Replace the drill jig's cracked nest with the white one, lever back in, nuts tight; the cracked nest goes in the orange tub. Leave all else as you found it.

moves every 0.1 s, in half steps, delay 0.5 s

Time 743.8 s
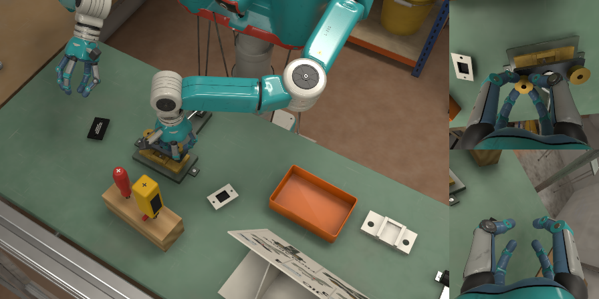C557 R408741452473570434406494532042t500472623i528500623m500528623r472500623e389736543 L469762422500600500404500473024t500518622i519500622m500481622r482500622e541713431

L500494504498384500500e496522510
L502496502498384500500m500527483r528501482
L500498502500384502500t500481489i472501483
L500496502500386502500
L502496502500386500500i472501482
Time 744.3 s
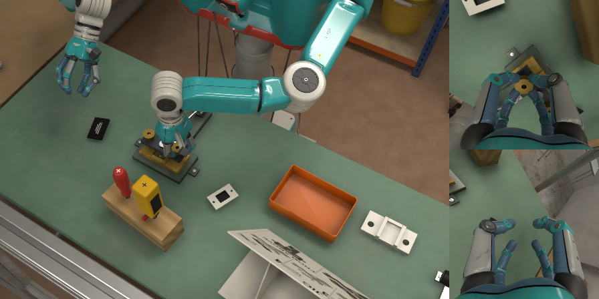C557 R408740452473570434406494532042t500472623i528500623m500528623r472500623e389736543 L469762422500600500479500402023t500518622i518500622m500481622r482500622e540715432

L500496502500396500500
L500496502498438500500
L500496502500480500500
hold
hold
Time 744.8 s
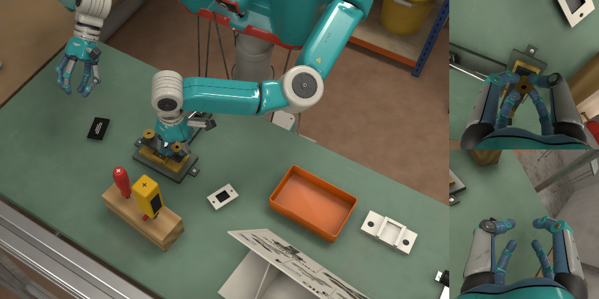C557 R408740452473570434406494532042t500472623i528500623m500528623r472500623e389736543 L469762422500600500577500436023t500518622i518500622m500481622r482500622e539720434

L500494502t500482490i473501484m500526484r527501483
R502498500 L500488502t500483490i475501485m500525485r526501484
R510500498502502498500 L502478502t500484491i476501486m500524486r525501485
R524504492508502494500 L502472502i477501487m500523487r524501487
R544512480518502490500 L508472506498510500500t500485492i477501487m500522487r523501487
